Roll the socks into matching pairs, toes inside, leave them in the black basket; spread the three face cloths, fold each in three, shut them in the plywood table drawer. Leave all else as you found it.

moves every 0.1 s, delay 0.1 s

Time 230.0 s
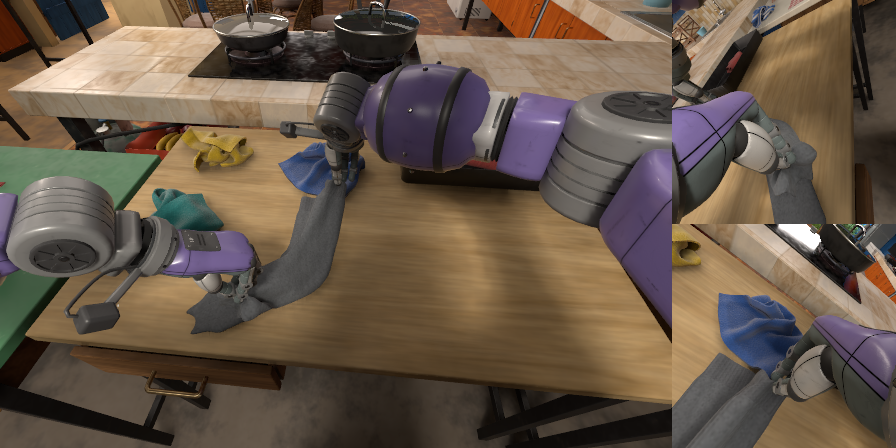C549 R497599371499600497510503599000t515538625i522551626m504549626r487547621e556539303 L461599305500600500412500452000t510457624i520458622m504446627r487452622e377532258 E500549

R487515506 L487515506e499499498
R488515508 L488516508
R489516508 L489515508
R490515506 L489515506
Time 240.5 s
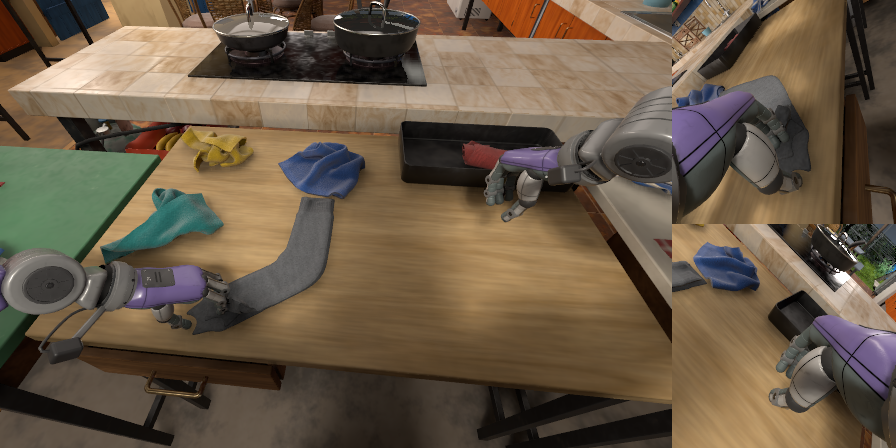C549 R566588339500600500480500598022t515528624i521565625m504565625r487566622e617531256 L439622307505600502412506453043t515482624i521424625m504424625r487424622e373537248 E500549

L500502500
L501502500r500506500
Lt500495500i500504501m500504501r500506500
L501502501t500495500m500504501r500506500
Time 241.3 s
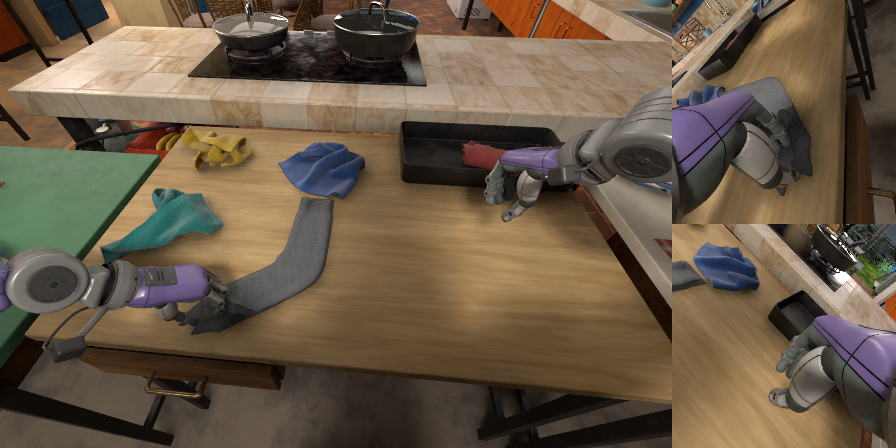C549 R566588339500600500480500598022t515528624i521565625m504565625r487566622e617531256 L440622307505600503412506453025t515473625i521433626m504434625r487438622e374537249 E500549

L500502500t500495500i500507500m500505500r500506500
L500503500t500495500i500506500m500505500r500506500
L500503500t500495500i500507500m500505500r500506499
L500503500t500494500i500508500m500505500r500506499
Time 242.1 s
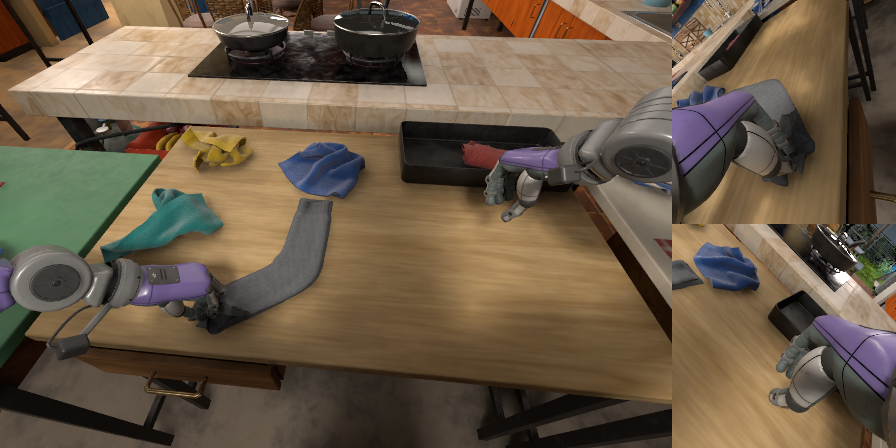C549 R566588339500600500480500598022t515528624i521565625m504565625r487566622e617531256 L441622308505600503412506453003t515463626i521447626m504445626r487452622e374537250 E500549

Lt500494498i500504499m500502499
L499503499t500487496i499507498m500504498
Lt501482493i499511496m500506497
Lt501479492i499512495m500507497
hold
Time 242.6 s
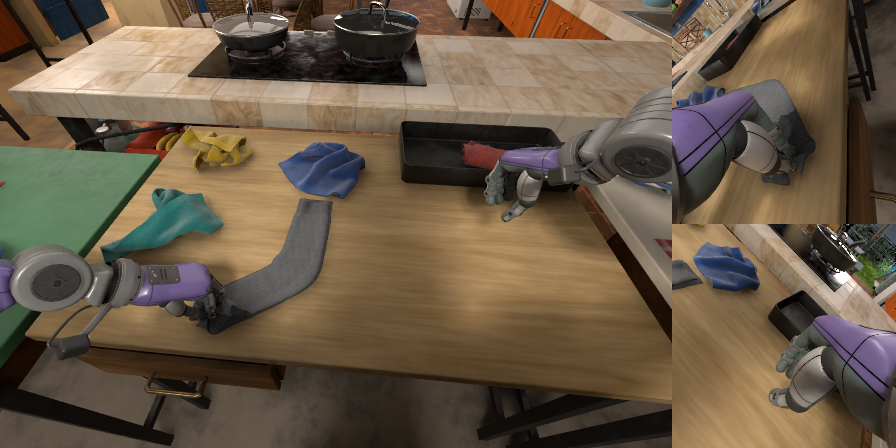C549 R566588339500600500480500598022t515528624i521565625m504565625r487566622e617531256 L441622308505600503412506453000t515463626i522449626m504446626r487453622e374537250 E500549

hold
L500497499498500503500t501479493
L499494499496500506500
L499492500496500508500
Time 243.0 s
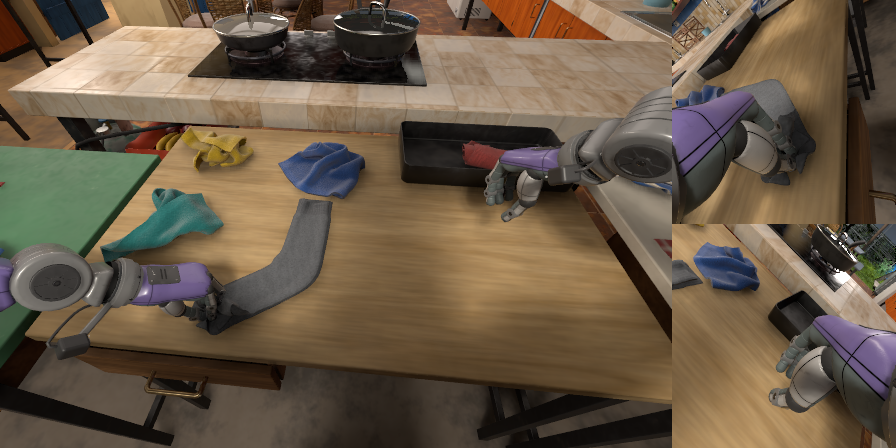C549 R566588339500600500480500598022t515528624i521565625m504565625r487566622e617531256 L440621308504600502412504453000t515462626i523448626m504446626r487453622e374537250 E500549

L500492500495500509500
L501493501494500510500
L502494501494500511500
L502495501494500511500
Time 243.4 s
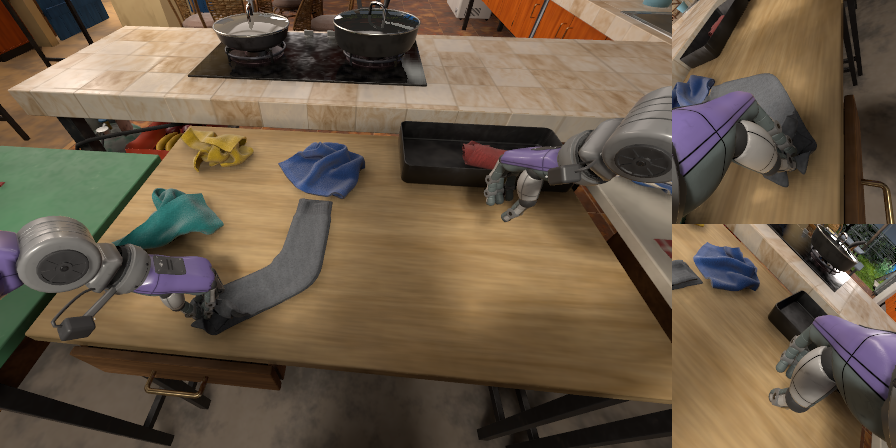C549 R566588339500600500480500598022t515528624i521565625m504565625r487566622e617531256 L440618307490599494412489453000t516462626i523448626m503446626r487453622e375536254 E500549

L502496502494500511500
L503497502494500512500
L503497502495500511500
L504498502495500510500
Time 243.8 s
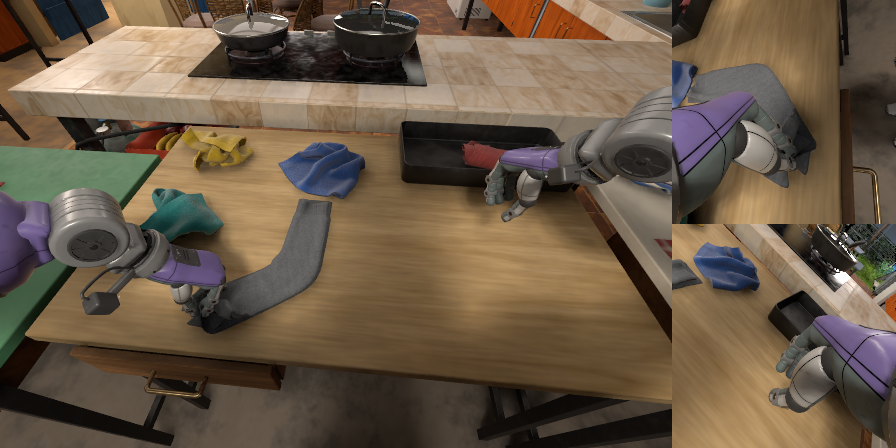C549 R566588339501600500480500598022t515528624i521565625m504565625r487566622e617531256 L440616307474595485416470455000t516462626i523448626m503446626r487453622e379535262 E500549

L504499502495500509500
L504499502495500508500
L503500502496500507500e510495516
hold
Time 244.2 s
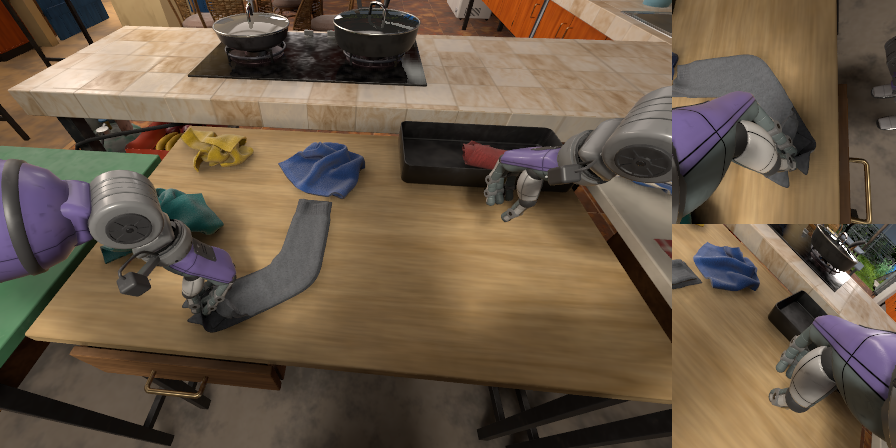C549 R566588339501600500480500598022t515528624i521565625m504565625r487566622e617531256 L441615308461589478421455457000t516462626i523448626m503446626r487453622e384534271 E500549

hold
hold
hold
hold
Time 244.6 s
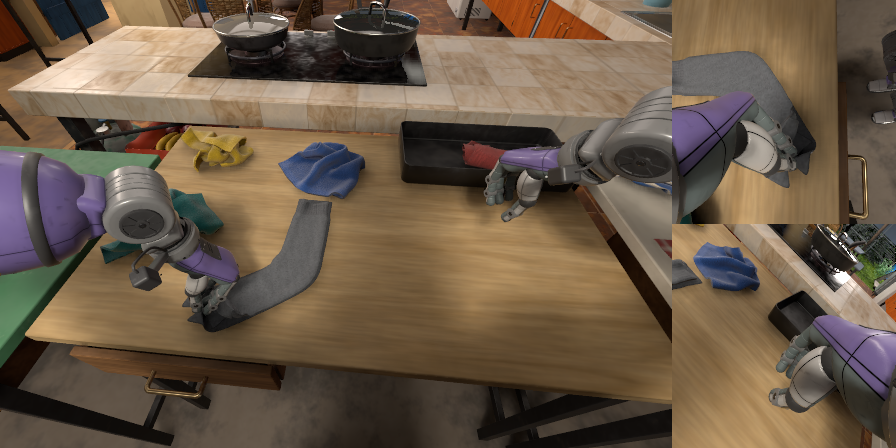C549 R566588339500600500480500598022t515528624i521565625m504565625r487566622e617531256 L441615308458588477423452458000t516462626i523448626m503446626r487453622e386533273 E500549

L501500500499500501500
L501499500499500502500
L501499501499500503500
L501499501498500503500
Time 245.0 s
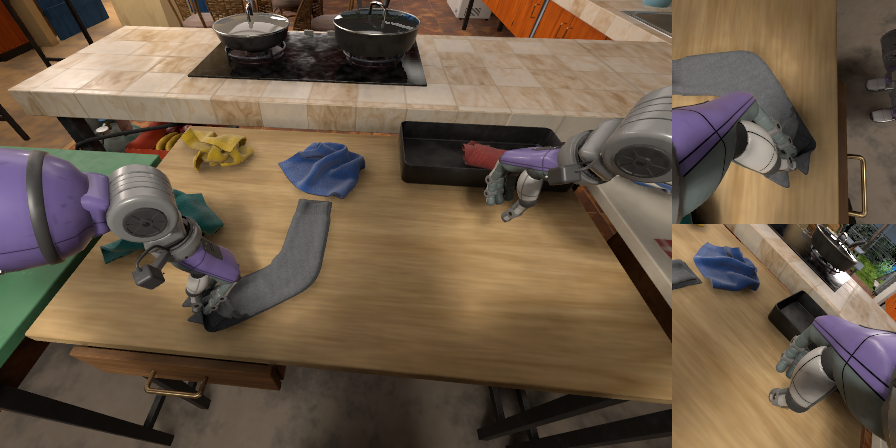C549 R566588339500600500480500598022t515528624i521565625m504565625r487566622e617531256 L442615308456587476424450459000t516462626i523448626m503446626r487453622e386533274 E500549

L501499501498500503500
L501499501498500504500
L502499500498500504500
L503499501498500504500
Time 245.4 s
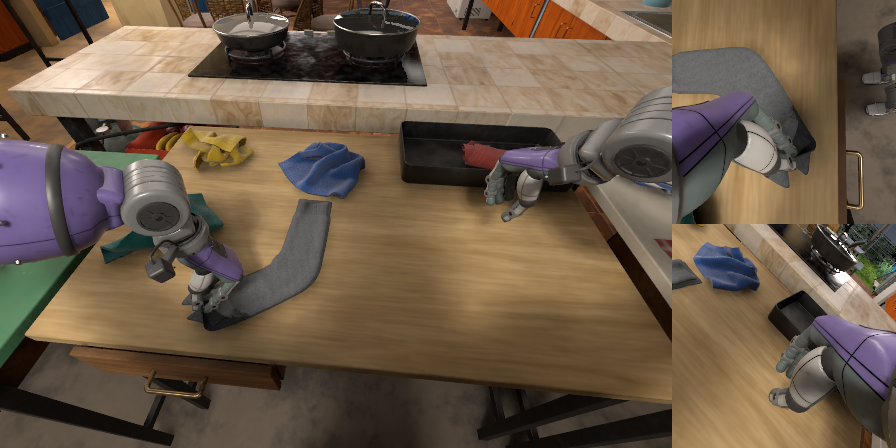C549 R566588339500600500480500598022t515528624i521565625m504565625r487566622e617531256 L442614309451583473427445460000t516462626i523448626m503446626r487453622e388533277 E500549

L503499501498500504500
L504500502498500504500
L504500502498500504500
L504500502498500505500
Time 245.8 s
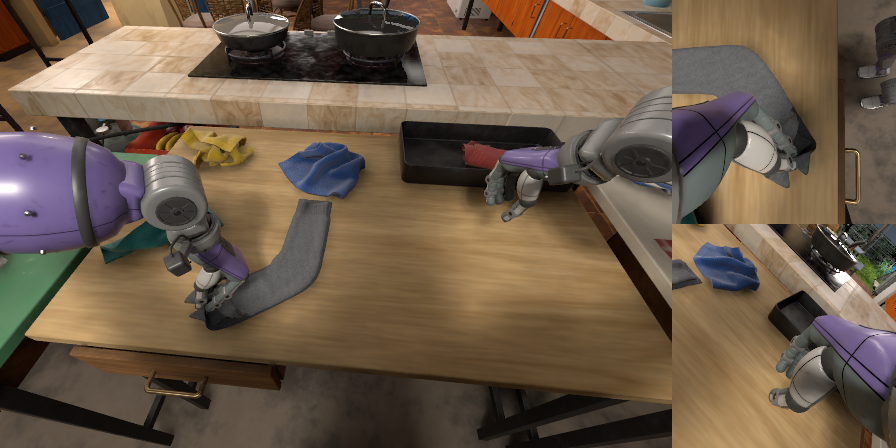C549 R566588339500600500480500598022t515528624i521565625m504565625r487566622e617531256 L443614309447579471430439462000t516462626i523448626m503446626r487453622e392532281 E500549

L504500503497500505500
L505500503497500505500
L505500502498500504500
L505501502498500504500
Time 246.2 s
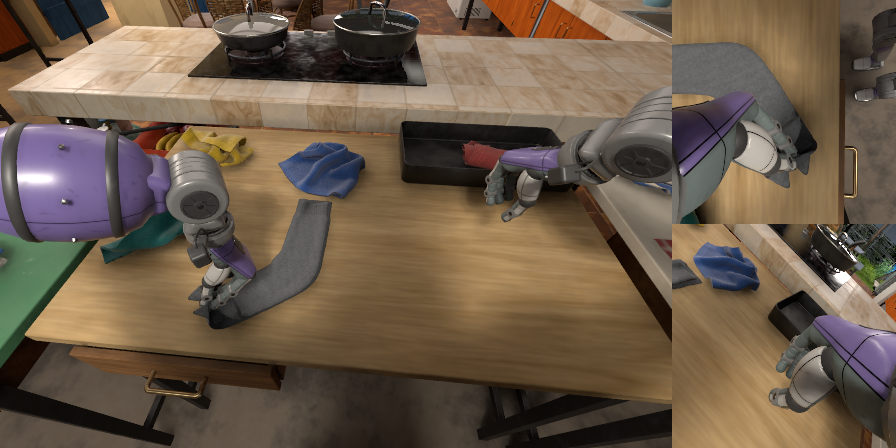C549 R566588339501600500480500598022t515528624i521565625m504565625r487566622e617531256 L445614310441574468435433465000t516462626i523448626m503446626r487453622e397532286 E500549

L505501503498500505500
L506501503497500505500
L507501504497500504500
L508502504498500504500
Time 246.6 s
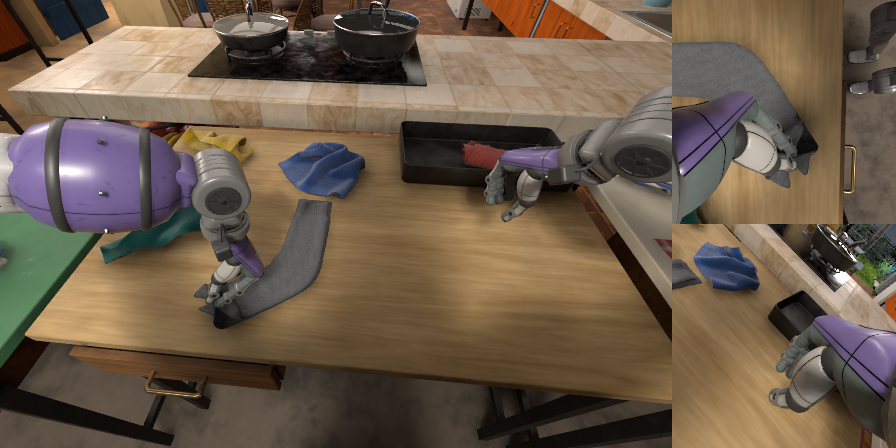C549 R566588339501600500480500598022t515528624i521565625m504565625r487566622e617531256 L447614311436569465440427467000t516462626i523448626m503446626r487453622e402533290 E500549

L509503505498500504500
L509504505498500504500
L509504505498501503500
L508504504499501503500
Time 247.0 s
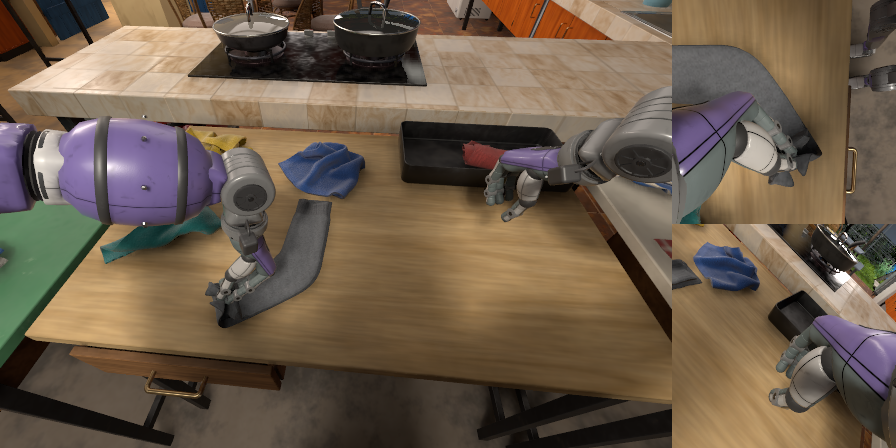C549 R566588339501600500480500598022t515528624i521565625m504565625r487566622e617531256 L451615313432563463444423470000t516462626i523448626m503446626r487453622e409534294 E500549

L507505503
L506506503499500501500e512501506
L506507503499500501500e511502505
L505506504
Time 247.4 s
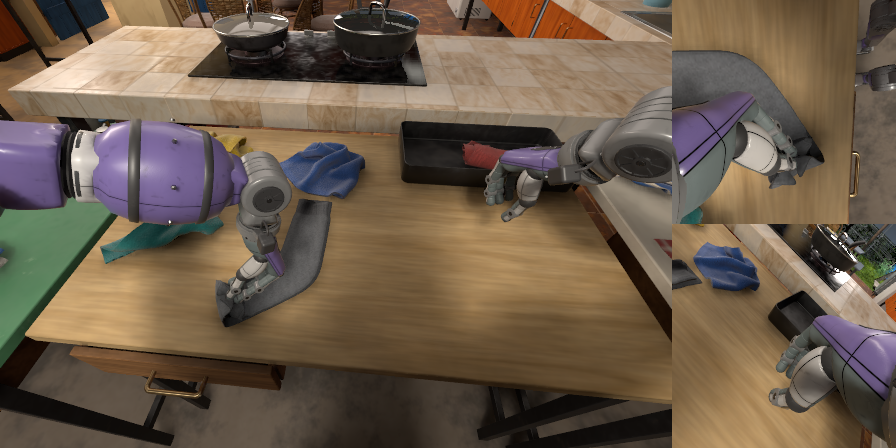C549 R566588339501600500480500598022t515528624i521565625m504565625r487566622e617531256 L454617315430561462446421471000t516462626i523448626m503446626r487453622e415536297 E500549

hold
L501501500
hold
L500500500
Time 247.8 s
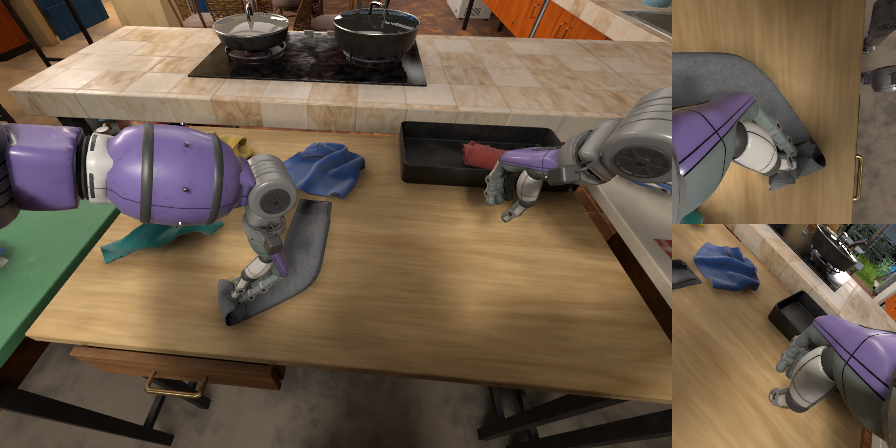C549 R566588339500600500480500598022t515528624i521565625m504565625r487566622e617531256 L455619315430561462447420471000t516462626i523448626m503446626r487453622e417537298 E500549

L500500501
L502500502
L505501503500499499500
L506501503501499499500
L505501503501500499500
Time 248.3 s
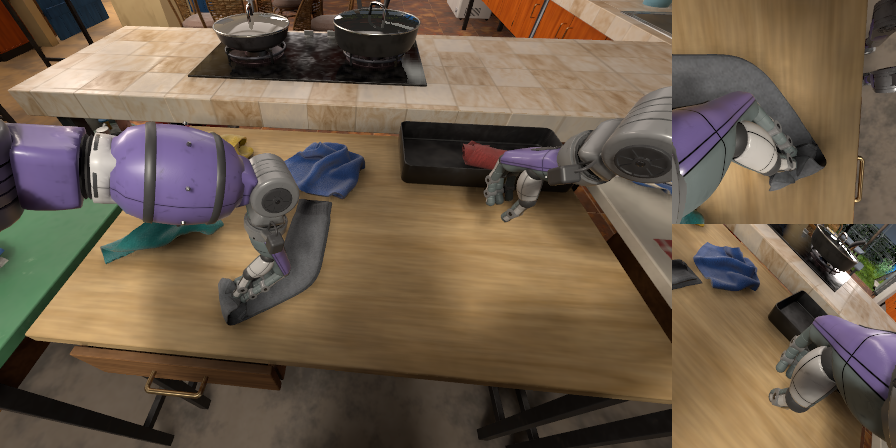C549 R566588339500600500480500598022t515528624i521565625m504565625r487566622e617531256 L456619316431561462446421471000t516462626i523448626m503446626r487453622e417537298 E500549

L503501502
hold
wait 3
L501499500t501482493i497510496m501505497r500499500
L501498501t500492497i498502499m501499499r500492500
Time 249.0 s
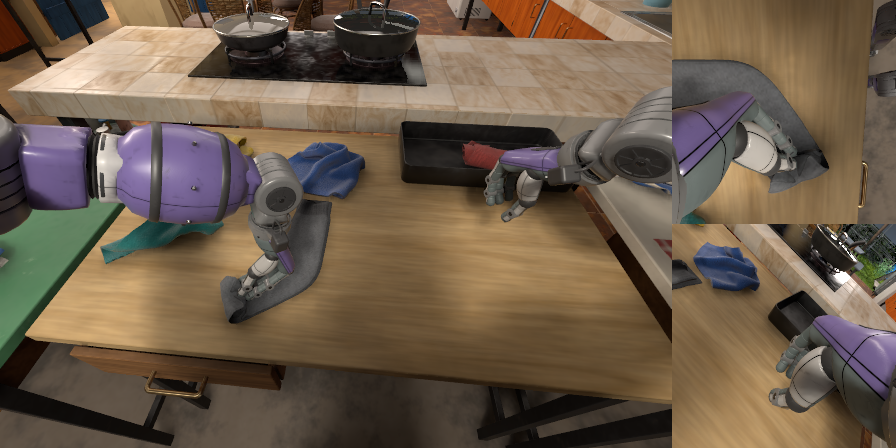C549 R566588339500600500480500598022t515528624i521565625m504565625r487566622e617531256 L457619317431562462446422470000t516462626i523448626m503446626r487453622e418537299 E500549

L501498501t500504498i499492499m500493499r500484502
L501498501t500508499i500489499m500491499r500489500
L501498500t500509499i500489499m500491500r501492499
L501498500t500506500i500494500m500493500r500496499
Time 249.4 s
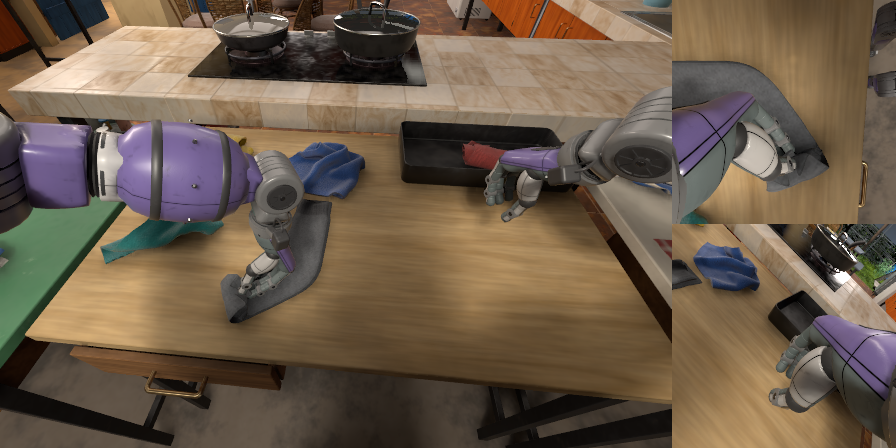C549 R566588339500600500480500598022t515528624i521565625m504565625r487566622e617531256 L458619317431562462446422470008t515464624i521442625m504441625r487440623e419537299 E500549

Lt500502500i500499500
Lm500496501
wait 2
L500500500m500498501
hold
L503498502501500498500m500498501
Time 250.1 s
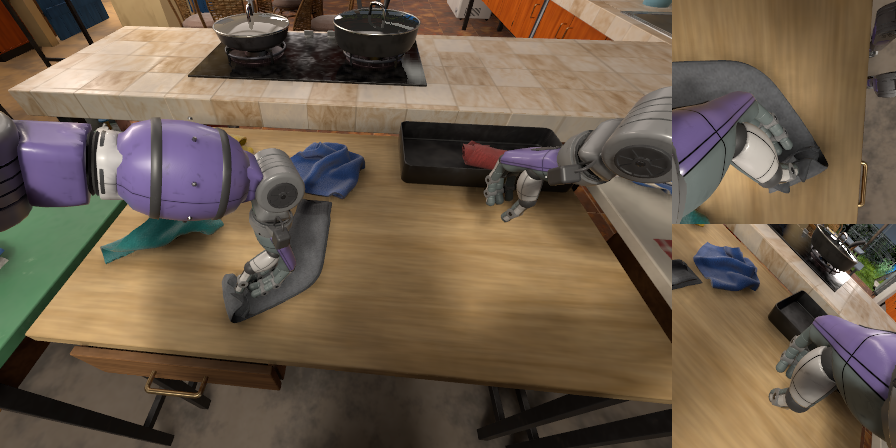C549 R566588339500600500480500598022t515528624i521565625m504565625r487566622e617531256 L458618317431562463446422470019t515470624i521437625m504436625r487436622e419537299 E500549

L507495504502500496500
L508493505503500493500t500499500r500501500
L506493504504500491500t500494498i500503499m500502499r500504500
L502493501505500491500t501488497i500505498m500505498
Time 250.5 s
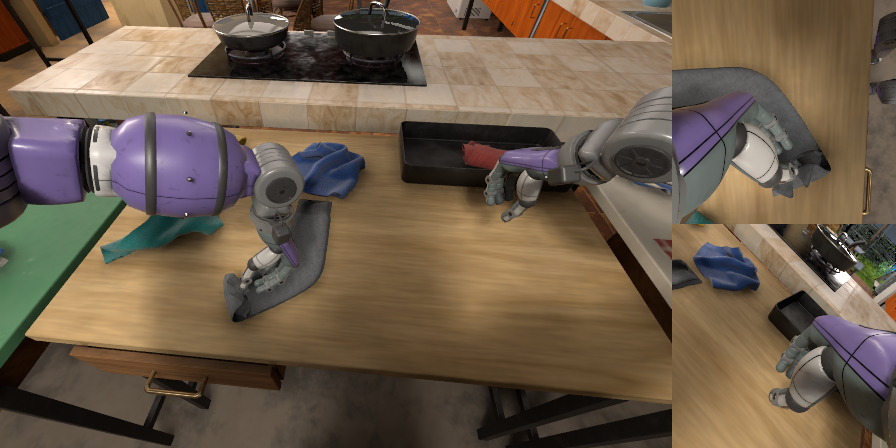C549 R566588339500600500480500598022t515528624i521565625m504565625r487566622e617531256 L461616319435567464441426468020t515470624i521437625m504434626r487436622e417536298 E500549

L500493500506500490500t501487496i500506498m500505498
L499493499506500489500t500505502i500497502m500500501r500497500
L498493499506500488500t499510503i500495502
L497493499507500488500e475496484
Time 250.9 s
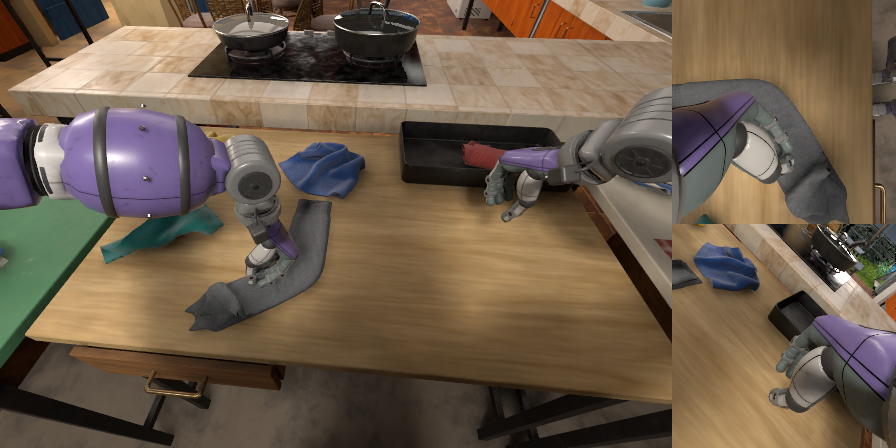C549 R566588339500600500480500598022t515528624i521565625m504565625r487566622e617531256 L462614319446579471430439462005t516460622i521441624m504438624r487439622e408535294 E500549

L497494498507500487500e475497482
L497494498507500487500
L496495498507500487500
L496497498507500486500
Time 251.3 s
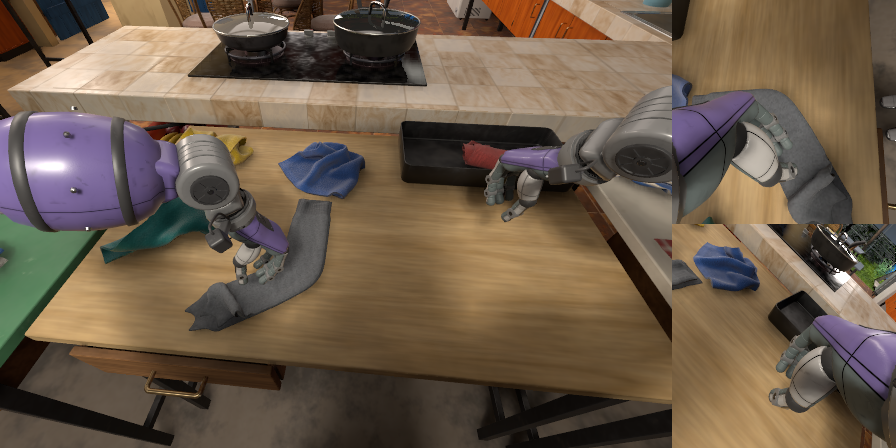C549 R566588339500600500480500598022t515528624i521565625m504565625r487566622e617531256 L461611319463591480420458457018t515469624i521437625m504436626r487436622e397534286 E500549

L495498498507500485500
L494499497507500486500
L492499496507500487500
L491499495507500487500
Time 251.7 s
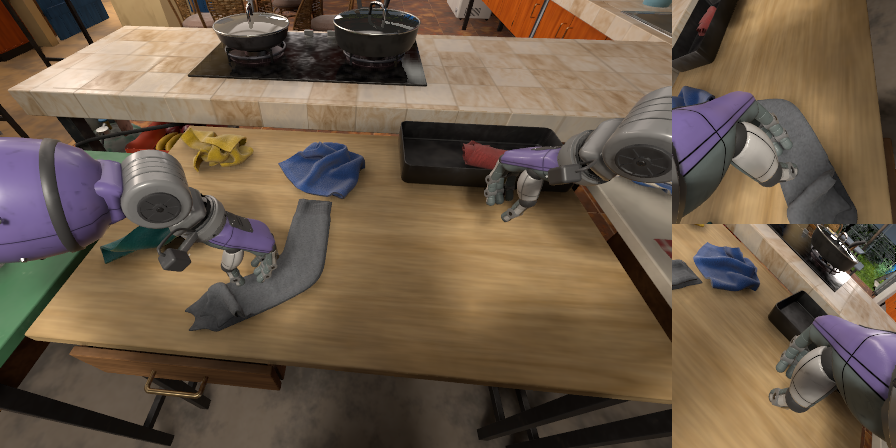C549 R566588339500600500480500598022t515528624i521565625m504565625r487566622e617531256 L460610318483598491414480454018t515470624i521437625m504436626r487436622e387536275 E500549

L491500494506500487500
L490500494506500488500
L489500495506499488500
L490500495506500489500
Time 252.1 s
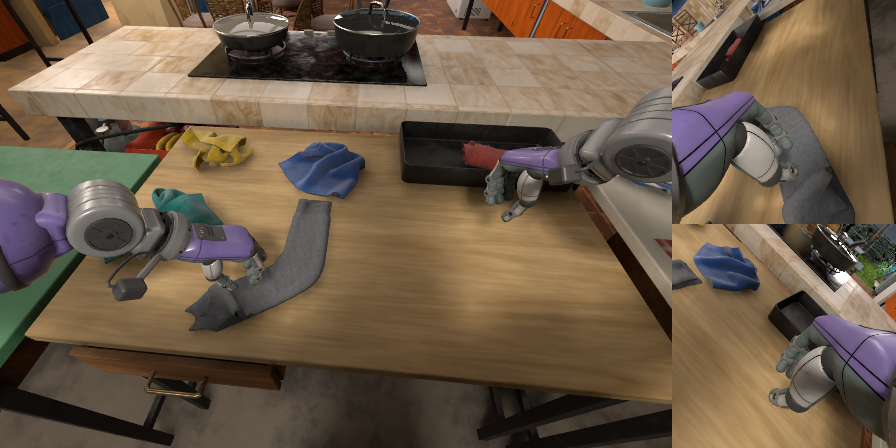C549 R566588339500600500480500598022t515528624i521565625m504565625r487566622e617531256 L456610316502600501412502453018t515470624i521437625m504436626r487436622e379538262 E500549

L490500495505500490500
L491500495504500491500
L492501495504500493500
L494501497503500495500
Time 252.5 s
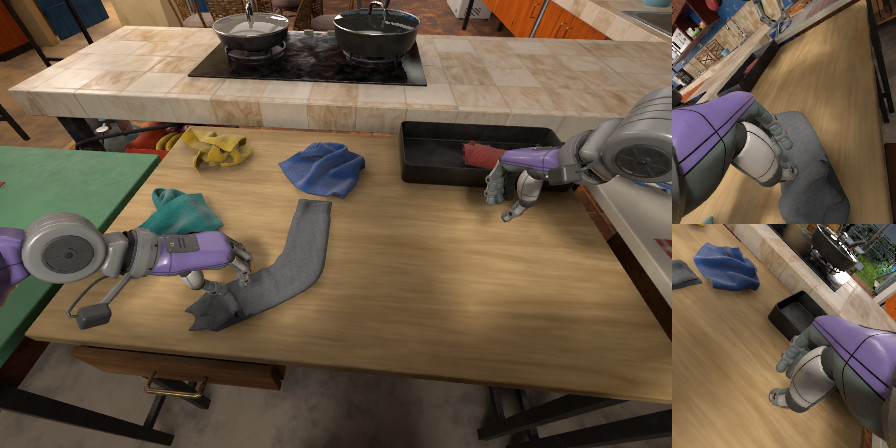C549 R566588339500600500480500598022t515528624i521565625m504565625r487566622e617531256 L453609314518598509414520453018t515470624i521437625m504436626r487436622e375538253 E500549

hold
hold
L501500500500500500500
hold
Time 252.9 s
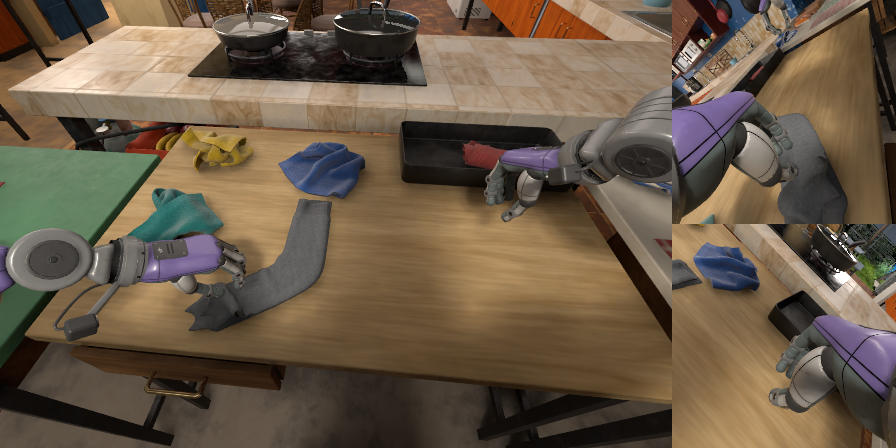C549 R566588339500600500480500598022t515528624i521565625m504565625r487566622e617531256 L451610314522597511415525454018t515470624i521437625m504436626r487436622e374539250 E500549

hold
L496500498500500501500t500505500i500495500m500495500r500494500
L492501496499500502500t500511500i500489500m500489500r500489500
L490501495499500502500t500516500i500485500m500485500r500485500
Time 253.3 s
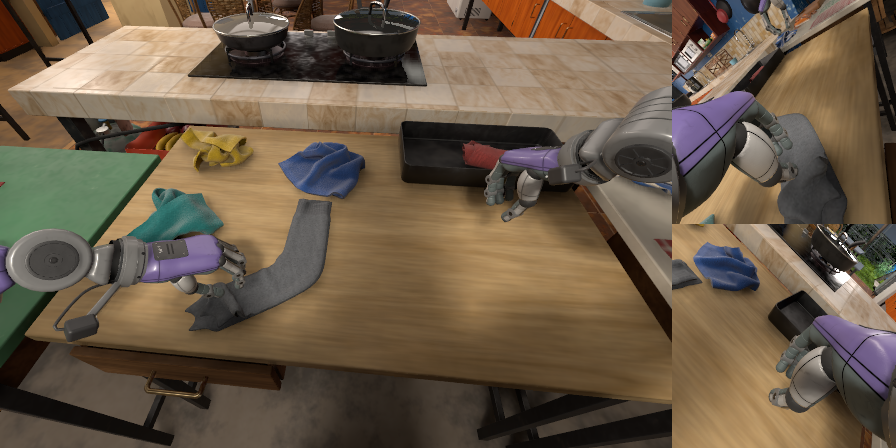C549 R566588339500600500480500598022t515528624i521565625m504565625r487566622e617531256 L451610313521597512415524454020t515471624i521435625m504435626r487435622e374538249 E500549

L489501495499500502500t500513500i500488500m500488500r500488500
L488501495498500503500i500493500
L489502494498500504500
L489502495498500504500
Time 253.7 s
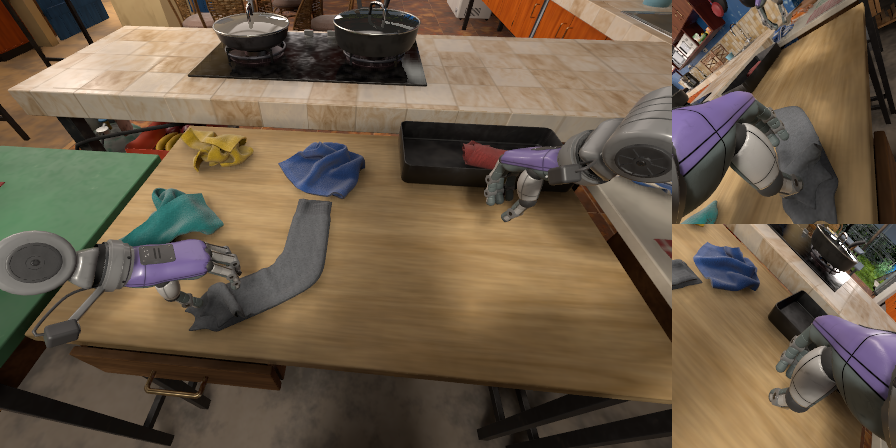C549 R566588339500600500480500598022t515528624i521565625m504565625r487566622e617531256 L446610311518598509414520453051t515486624i521420625m504420626r487420622e373537246 E500549

L489503495498500503500
L490504496498500503500
L491505496498500504500
L493505497498500504500
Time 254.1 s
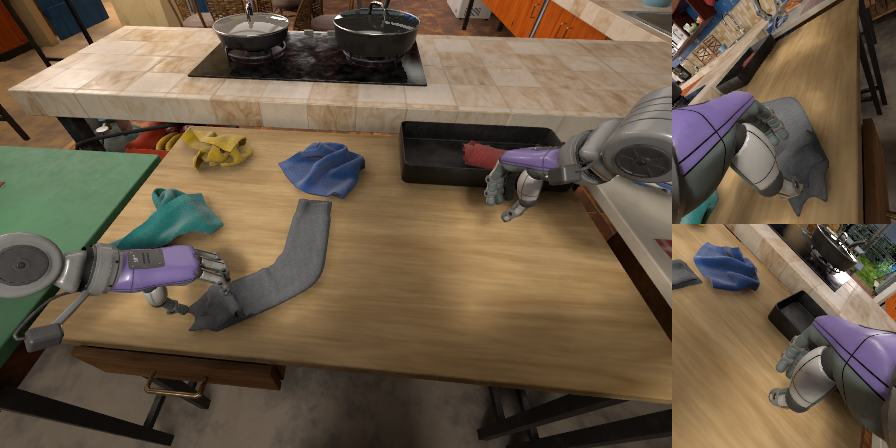C549 R566588339500600500480500598022t515528624i521565625m504565625r487566622e617531256 L441612309512599506413514453053t515487624i521419625m504419626r487419622e372536243 E500549

L496505498498500504500
L498506499498500503500
L499507500499500502500
L500508500499500502500
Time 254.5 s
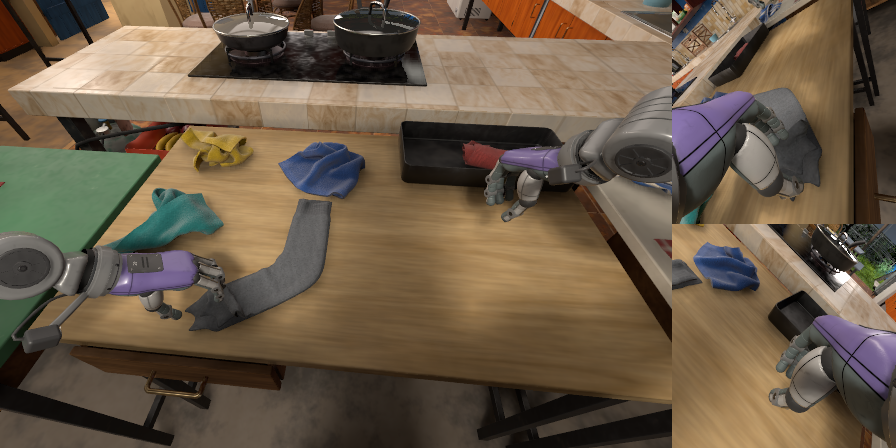C549 R566588339500600500480500598022t515528624i521565625m504565625r487566622e617531256 L439614308507600504412508452053t515487624i521419625m504419626r487419622e372537244 E500549

L500510500
L500511500500500501500
L500510500500500501500
L500509500e502501506
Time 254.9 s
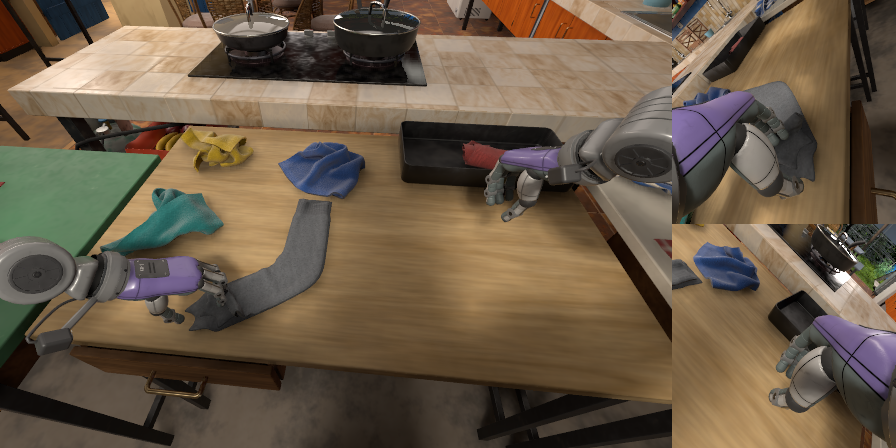C549 R566588339500600500480500598022t515528624i521565625m504565625r487566622e617531256 L439618308505600503412506452053t515487624i521419625m504419626r487419622e373538246 E500549

L500508500e502500506
hold
hold
L500500500
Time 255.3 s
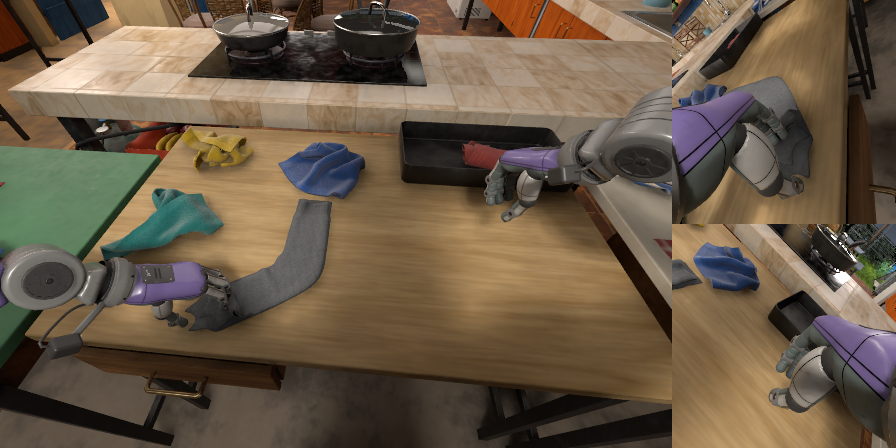C549 R566588339500600500480500598022t515528624i521565625m504565625r487566622e617531256 L439621308505600503412506452053t515487624i521419625m504419626r487419622e373538248 E500549

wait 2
L500501500
L500502500
L500503500
L500503500
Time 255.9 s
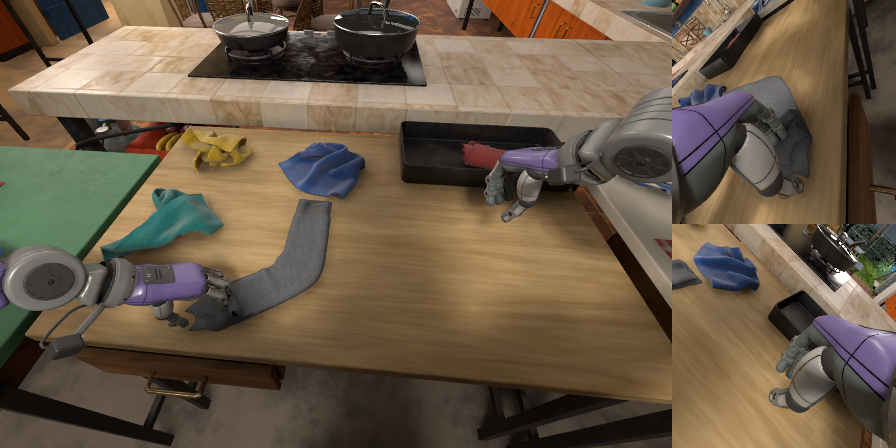C549 R566588339500600500480500598022t515528624i521565625m504565625r487566622e617531256 L439622308505600503412506452053t515487624i521419625m504419626r487419622e374538248 E500549

L500502500
L500502500
L500503500499500501500
hold
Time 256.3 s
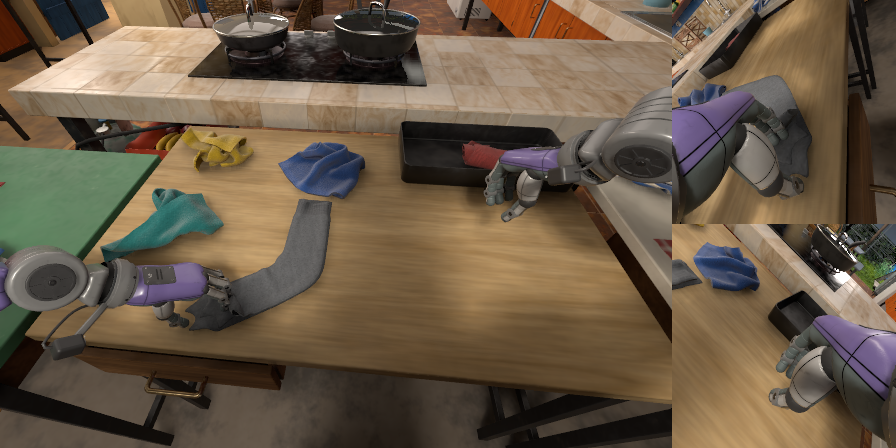C549 R566588339500600500480500598022t515528624i521565625m504565625r487566622e617531256 L439622308505600503412505452053t515487624i521419625m504419626r487419622e374539248 E500549

L500502499500500500500m500499500
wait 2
Lt501497500i500503500m500503500r500503500
L501502500t500495500i500505500m500505500r500505500
Li500505500m500505500r500505500
